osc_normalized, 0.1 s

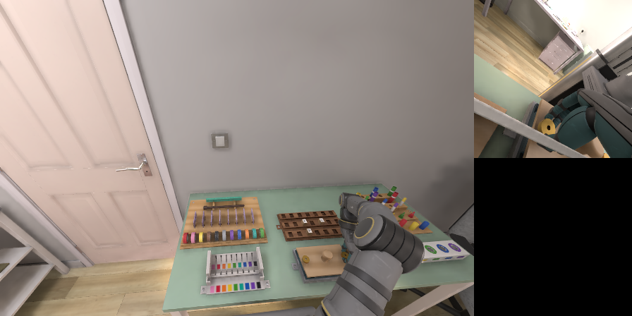R 314 -309 63, 0 0 -100, -95 30 0, 20, tips 12 22 105, 18 54 106, 4 54 105. Base. Camera 28 150 724, 84 -8 -53, -9 -100 0

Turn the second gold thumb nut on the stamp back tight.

[0.000, 0.000, 0.000, 0.000, 0.000, 0.000, 0.85, -0.019, -0.105, 0.026, 0.006, 0.076, 0.027, -0.001, 0.027, 0.012, 0.000, 0.000, 0.000]
